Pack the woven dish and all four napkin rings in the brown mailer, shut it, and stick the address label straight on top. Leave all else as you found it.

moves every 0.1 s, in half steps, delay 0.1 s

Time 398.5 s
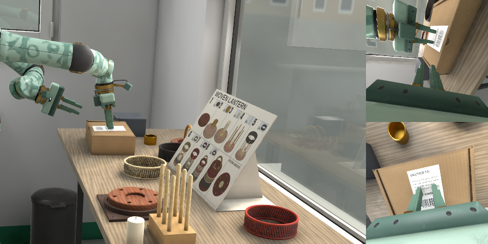C512 R443618746517598505526500404025e426549672 L413604756591535524467594491014e353581815

R494494498 L483490530e478484527
R487480496 Le491496508
R465476490
R446486486
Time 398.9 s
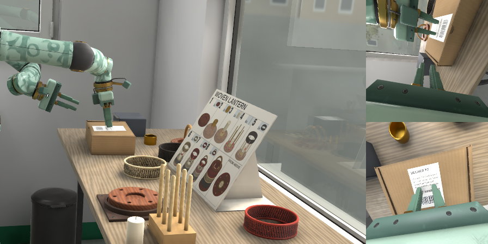C512 R439615745517598505527500404025e426546671 L411603760591534524467594491014e350579819

R457506490
R479520494
R492524498
R498516499 L500500500
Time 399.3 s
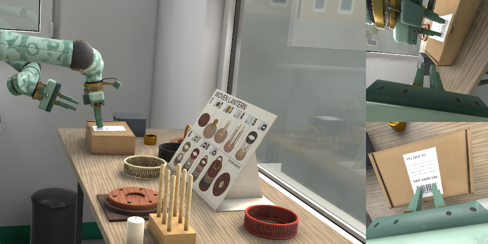C512 R433618743517598504526500404025e427547669 L411603760591534524467594491014e350579818

R500508500
hold
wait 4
L502500501
hold
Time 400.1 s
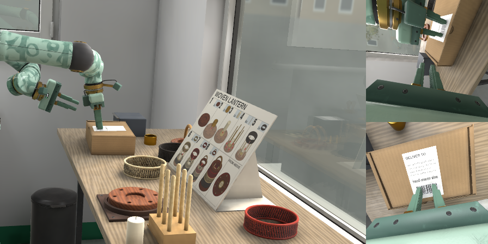C512 R433618743517598505527500404025e426548669 L411603760591534524467594491014e350579819

hold
hold
R499478498 L500500500500500500536
R498450491
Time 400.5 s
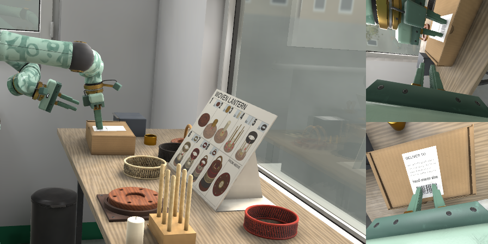C512 R433617743516599505527500404025e427547669 L412604760591534524467594491032e350579819

R500432471
R502434444
R502446423
R501464413
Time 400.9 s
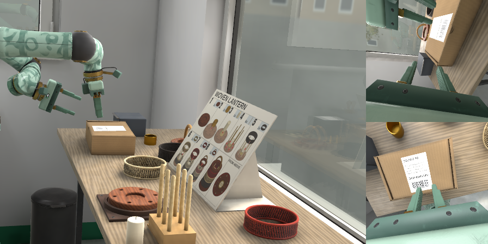C512 R434604733517598505527500404025e429537658 L412604760591534524467594491050e350579819

R502472407
R503474405499502502500
R501474404
R500476406
